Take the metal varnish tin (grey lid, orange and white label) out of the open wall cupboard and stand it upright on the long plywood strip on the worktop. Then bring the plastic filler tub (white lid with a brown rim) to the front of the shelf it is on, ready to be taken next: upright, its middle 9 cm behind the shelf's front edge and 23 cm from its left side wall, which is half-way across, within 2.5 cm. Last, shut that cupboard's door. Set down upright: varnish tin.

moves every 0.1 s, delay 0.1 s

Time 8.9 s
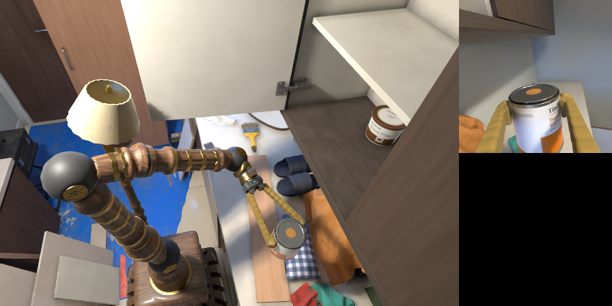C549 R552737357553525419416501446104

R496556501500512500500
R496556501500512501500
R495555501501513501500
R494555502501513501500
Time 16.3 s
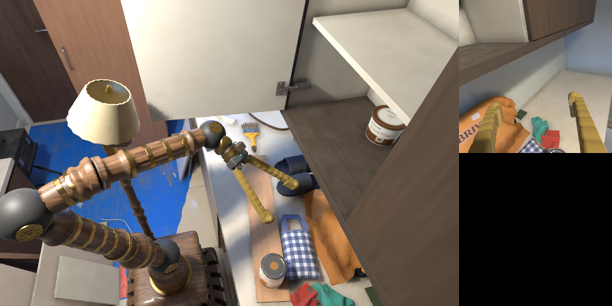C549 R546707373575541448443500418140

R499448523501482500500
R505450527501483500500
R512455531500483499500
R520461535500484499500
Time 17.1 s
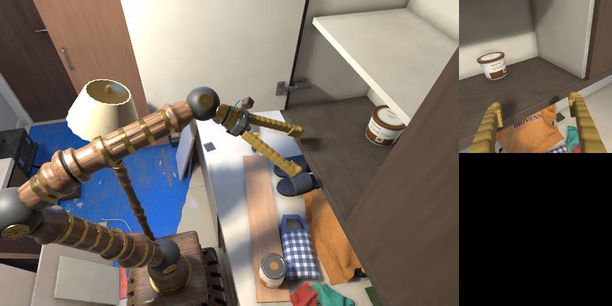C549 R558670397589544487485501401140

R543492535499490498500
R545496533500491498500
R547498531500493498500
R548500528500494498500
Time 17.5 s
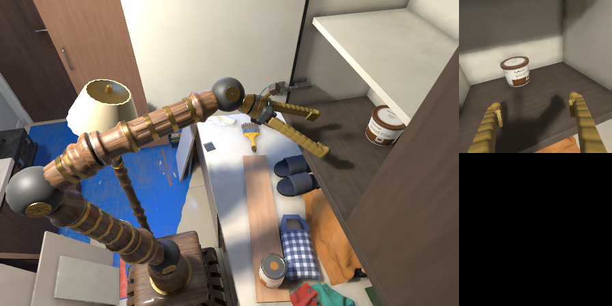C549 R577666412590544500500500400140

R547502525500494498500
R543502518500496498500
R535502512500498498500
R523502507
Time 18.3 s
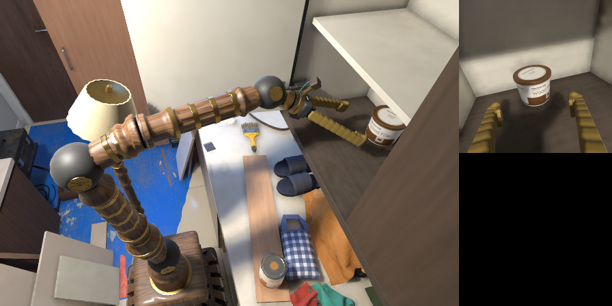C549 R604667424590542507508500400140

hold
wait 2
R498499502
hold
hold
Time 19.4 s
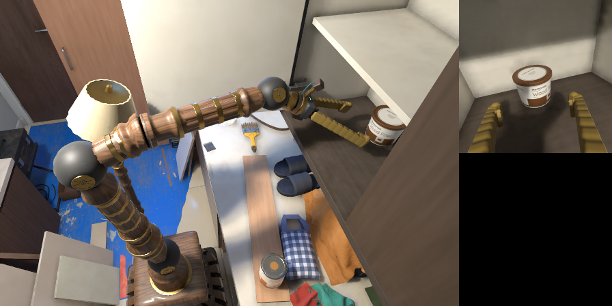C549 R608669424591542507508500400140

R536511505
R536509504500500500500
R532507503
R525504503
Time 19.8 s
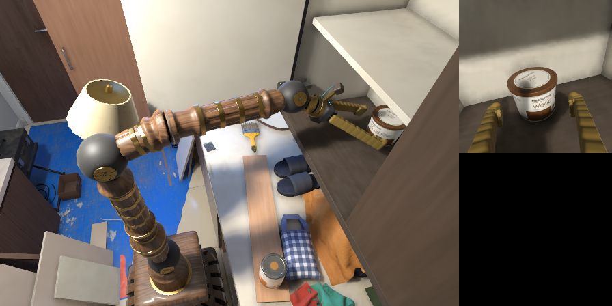C549 R624673426590543507508500400140

R517501503
R511501502
R504500501
R500499501
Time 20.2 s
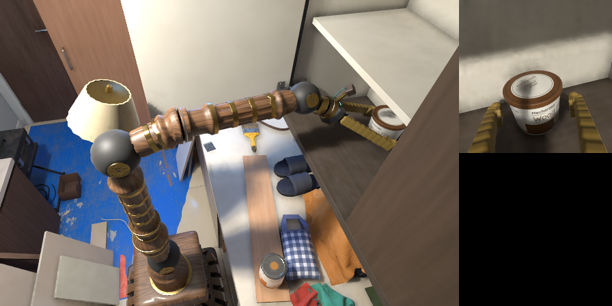C549 R631674426590543507508500400140

hold
hold
R498499501500500500460
R498499501500500500460
R498499501500500500460
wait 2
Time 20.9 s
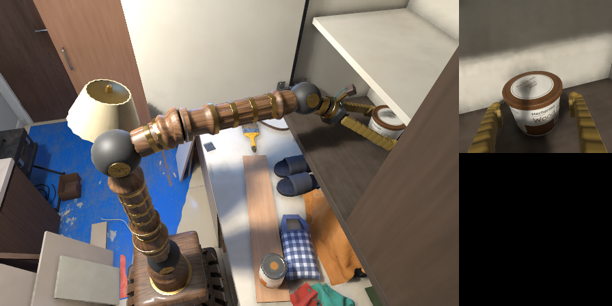C549 R631674426590542507508500400139

R498499501500500500460
R498499501500500500467
hold
hold
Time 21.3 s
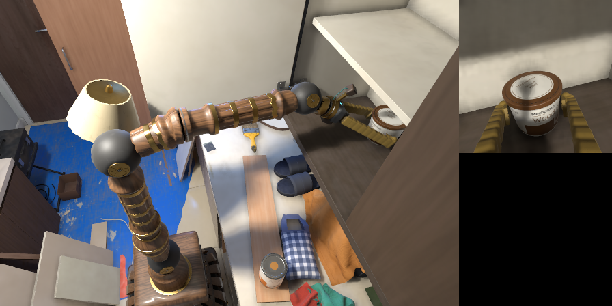C549 R631674426590543507508500400106

hold
hold
hold
R494498500
R488497498
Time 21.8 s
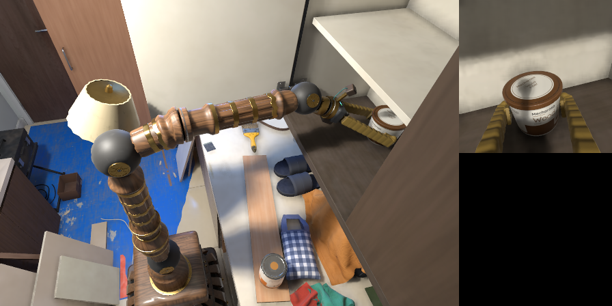C549 R631674426590543507508500400104

R478496494
R467495490
R459495487
R457495487
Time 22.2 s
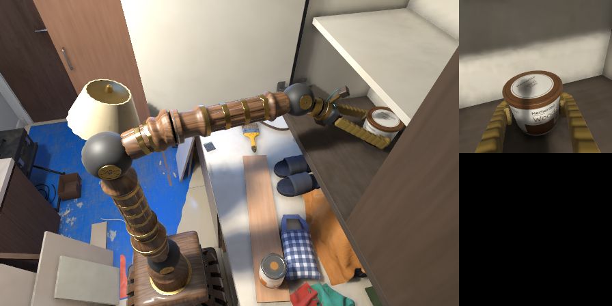C549 R624674424590543507508500400104

R458496487
R459497487
R459497487
R459497488
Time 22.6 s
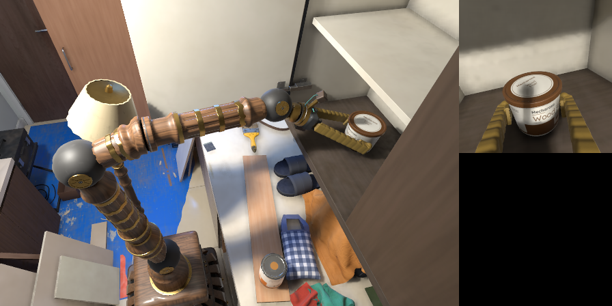C549 R607674417590542508508500400103

R462498489
R469499491
R477499493
R483500496
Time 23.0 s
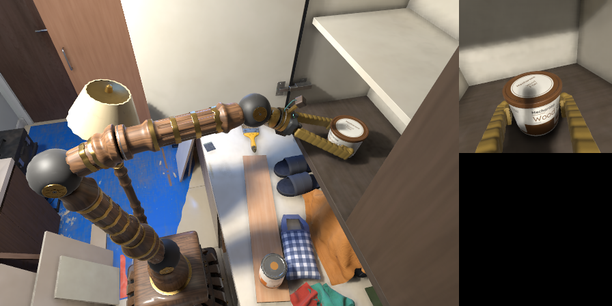C549 R592674412590542508508501400103

R489500498
R493499500500500500500
hold
R498499501
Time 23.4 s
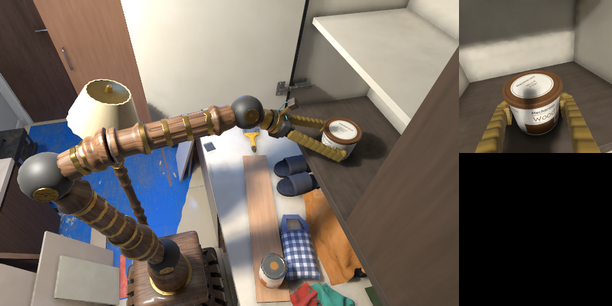C549 R588674410590542508508500400103

hold
R498499501500500500525
hold
hold
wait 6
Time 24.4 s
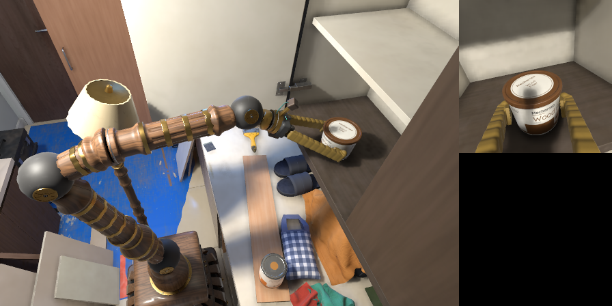C549 R588674410590542508508500400104

hold
hold
hold
R496499501
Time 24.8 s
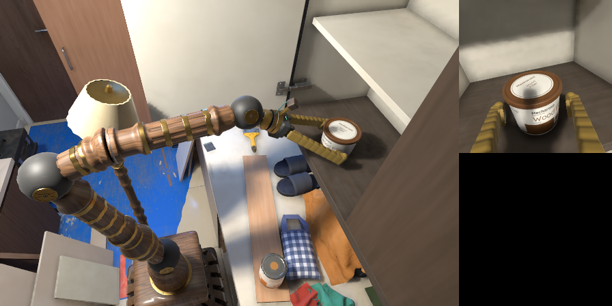C549 R588674410590542508508500400128

R491497501
R481493500
R471489499
R463486498
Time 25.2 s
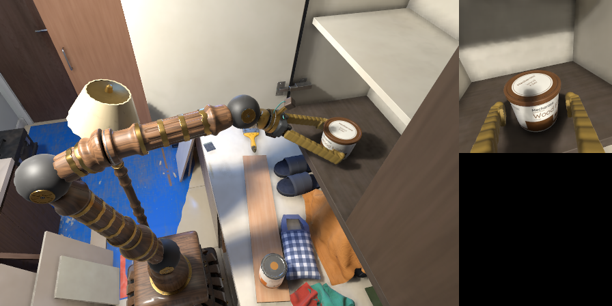C549 R584673410590542508508500400128

R458485498
R459486499
R465488499
R473491500
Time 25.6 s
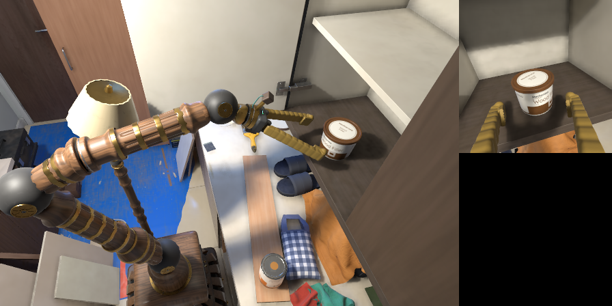C549 R568667409590542507508500400128

R482494500
R489496501
hold
hold
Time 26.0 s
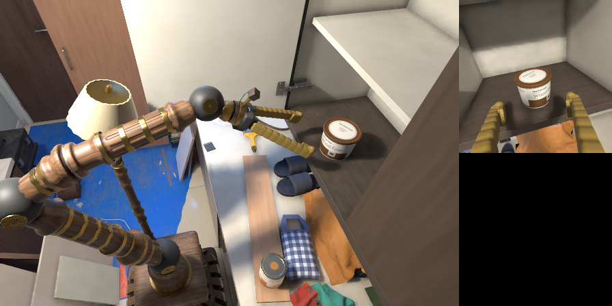C549 R560665408590542508508500400128

hold
hold
R495504506501501498460
R490510511503501497460
R485517517505501495460
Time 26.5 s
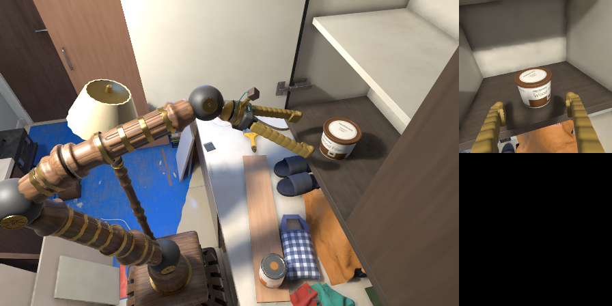C549 R560665409591542507508501400128

R483521520506502494500
R481523522507501493500
R481524522508500493460
R480525522508499493460
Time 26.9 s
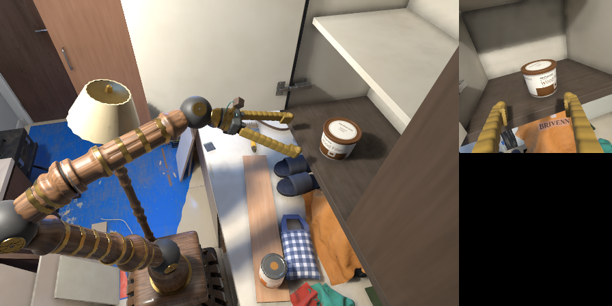C549 R554673416594532507505508400117

R480526524509498493460
R481527527509497492460
R481527529510496492460
R482525532510496492460
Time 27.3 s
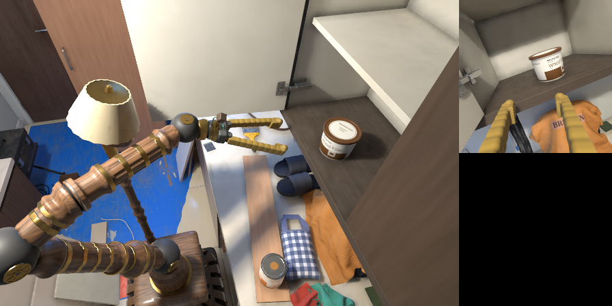C549 R546684425597519512508520402082

R482523534511496491460
R483520537512495490460
R481514539512494489460
R480508540513494489460
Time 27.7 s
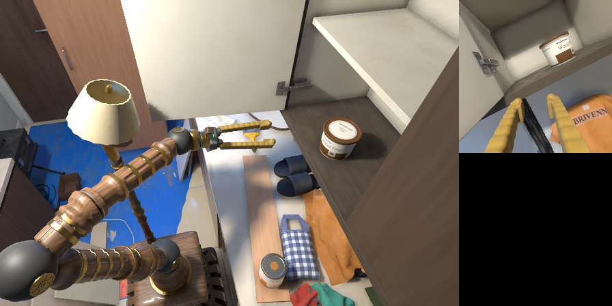C549 R538694439598503519517534407046

R479502540514494488463
R479497538514494488500
R477490535514495487500
R475485531514495487500
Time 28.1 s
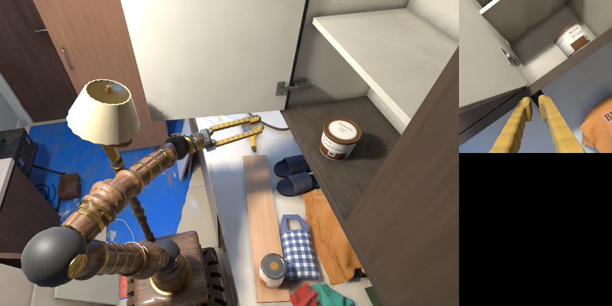C549 R530696456595482525531547417010

R474481528513495487500
R473477524513495487500
R471472519513495486500
R469468514513495485500
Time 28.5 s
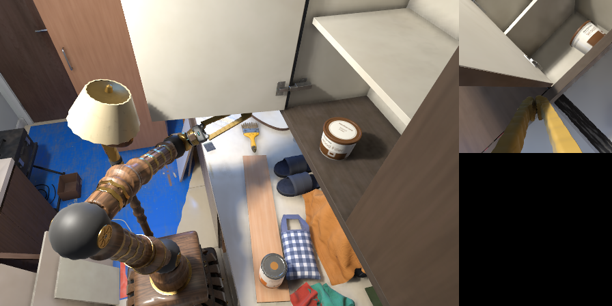C549 R518688467588461527546556431000

R470467508512496486500
R474468504510497488500
R481476501507498491500
R488485500504499493500
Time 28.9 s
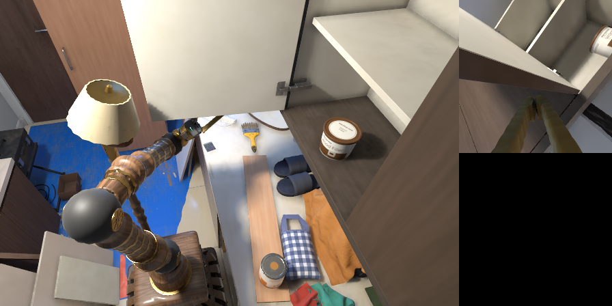C549 R506675471578442524560557444000

R494493500
hold
hold
hold
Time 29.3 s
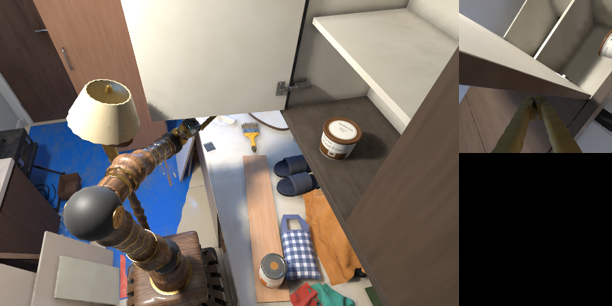C549 R503671471574437523564556447000

hold
hold
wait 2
R498500494502500501500
R497500487504500502500
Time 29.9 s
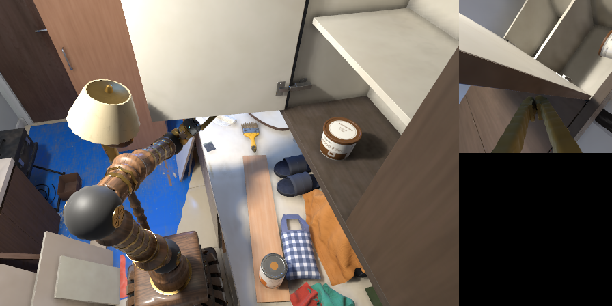C549 R503671471574437522564556447000

R496499482505501502500
R497499479505501503500
R497499476506501504500
R497499471506501504500
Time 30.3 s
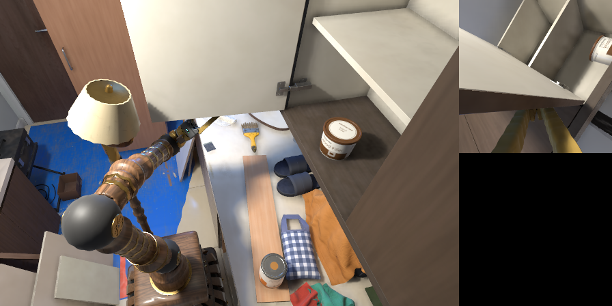C549 R503671462577438517561562451000

R499499465506503505500
R502497457506505505500
R506496454503508505500
R510496455500510505500
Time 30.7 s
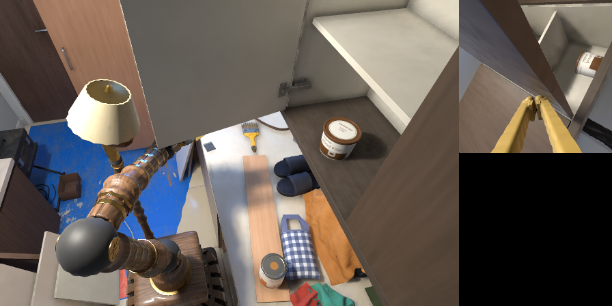C549 R504670446581443508554570454000

R513496457498512504500
R514495459496513503500
R514495462494514503500
R514496464494515504500
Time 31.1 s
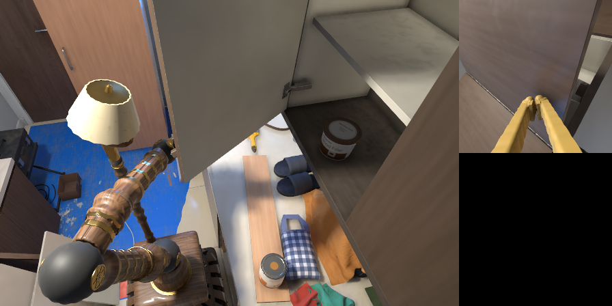C549 R510668427585447496541570442000

R515497467494515504500
R515497469493514504500
R516497471493514505500
R517498473494514506500
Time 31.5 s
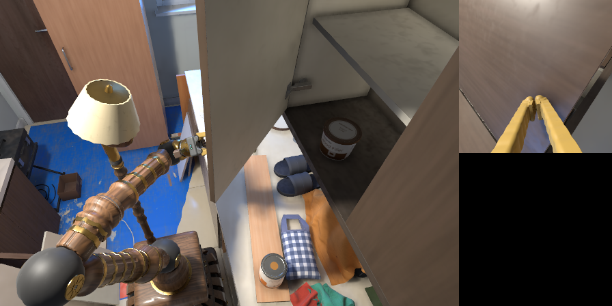C549 R518667412585450484525565428000

R518499474494514507500
R519500474495513507500
R522501475495513508500
R524501475496513508500
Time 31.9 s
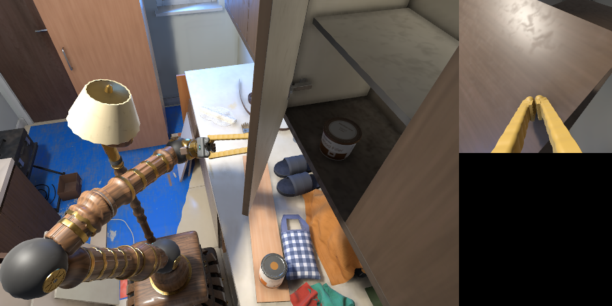C549 R527667400585456471504561420000

R525503476497513509500
R527504477497512510500
R530505477497512511500
R533505477498512511500
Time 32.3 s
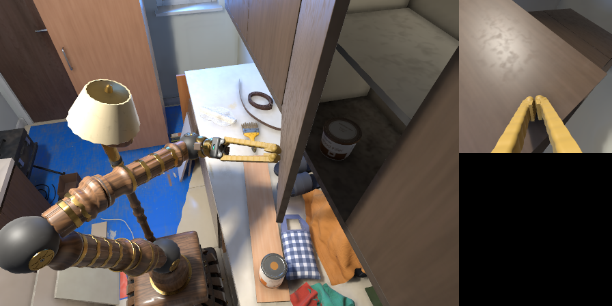C549 R538668389583465457481555419000

R536505479499511511500
R538505480499510510500
R536505483499508509500
R531505488500506508500
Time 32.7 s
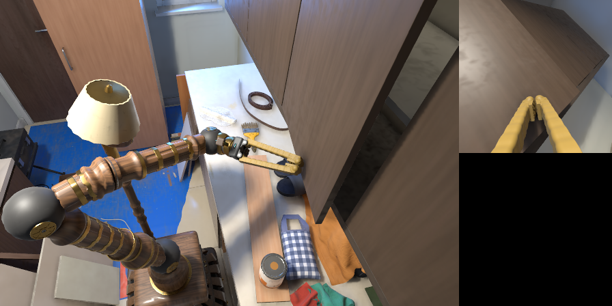C549 R554670380580476445461549422000

R524503493500504506500
R520502497500503505500
R513501498500502503500
R509500499499501502500
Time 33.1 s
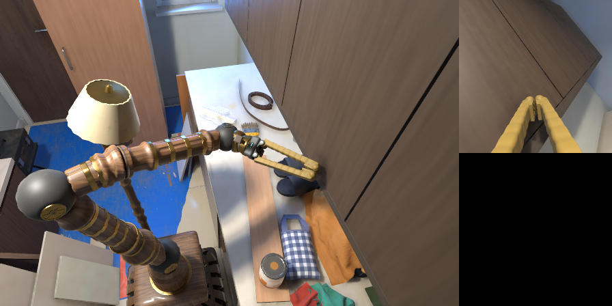C549 R565671376579483441453545424000

hold
R500500502
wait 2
R493499500500500500540
R484498498500500500540
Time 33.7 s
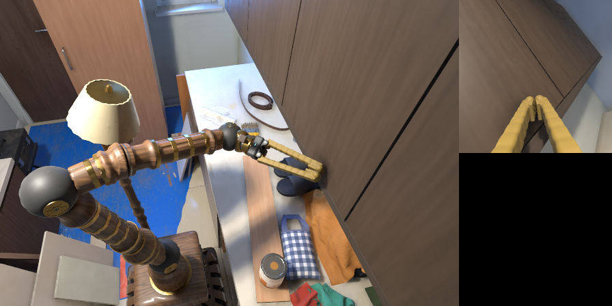C549 R566672376578483440452544424000

R470495495500500500540
R459494492500500500540
R451492489500500500540
R450492490500500500540
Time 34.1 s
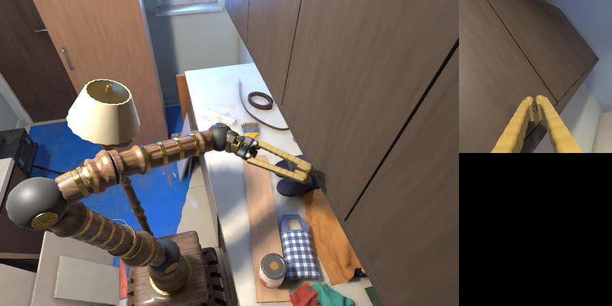C549 R556670373578483440452544424005

R454493491500500500540
R461494492500501500540
R472495494500501500540
R483497497500501500540
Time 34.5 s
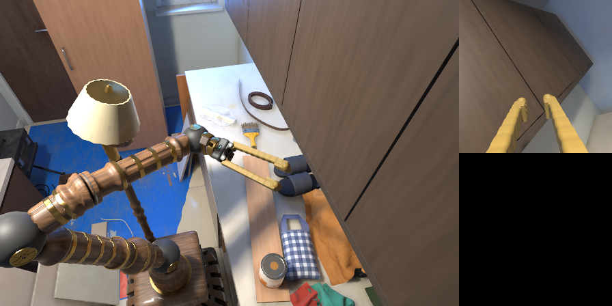C549 R537667369579484441452544424040

R491498499500501499540
R496499501500500499540
R498500502500500500540
R498500501500500500540
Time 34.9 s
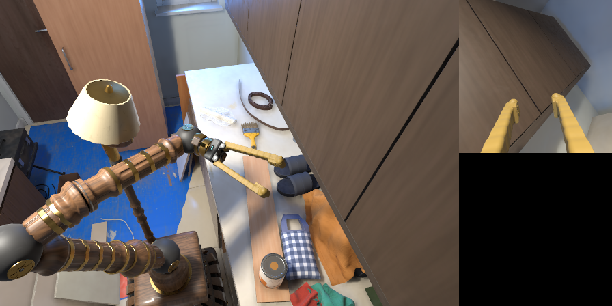C549 R533667368579483441452544424076

R499499501500500500540
R499499501500500500540
R498499502500501500537
hold
